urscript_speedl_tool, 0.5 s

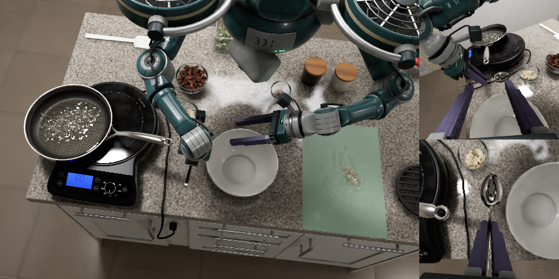R -5 1009 428, -3 96 27, 97 9 -21, 6. L 109 895 447, -85 52 11, 25 19 95, 56. Camera 1159, 4 90 43, 100 -4 0

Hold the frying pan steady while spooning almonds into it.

speedl(in_tool([0.054, -0.039, -0.034, 0.16, -0.26, 0.65]), a=5) # right
rq_move(255) # right
speedl(in_tool([0.000, 0.000, 0.000, 0.00, 0.00, 0.00]), a=5) # left
rq_move(76) # left
